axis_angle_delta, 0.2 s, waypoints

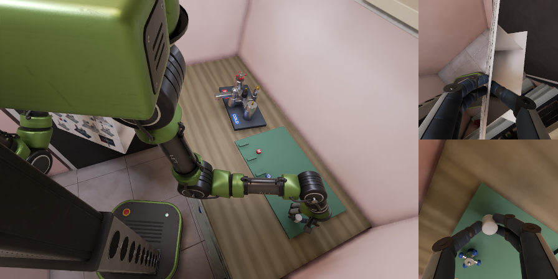R 22 -714 907, 0 1 -100, 45 89 1, 16, tips 0 -17 144, 12 16 146, -12 16 146. L 405 223 1072, -4 29 -96, 94 -32 -13, 0, tips 0 7 144, 12 -6 146, -12 -7 146. Base. Camera -175 -321 1671, 56 -4 -82, 5 -100 8

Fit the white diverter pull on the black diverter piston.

right position: 6.4 -1.7 2.8; rotation: 0.52 -0.40 0.75 0.4; gripper: 0.1; thumb: 0.0 2.1 -1.0; index: 0.0 -1.8 -0.7; middle: 0.0 -2.1 -0.9
left position: 0.0 0.0 0.1; rotation: -0.73 -0.68 -0.03 0.1; thumb: 0.0 -2.5 -1.5; index: 0.0 2.2 -1.3; middle: 0.0 2.3 -1.3
base: 0.0 0.0 0.0
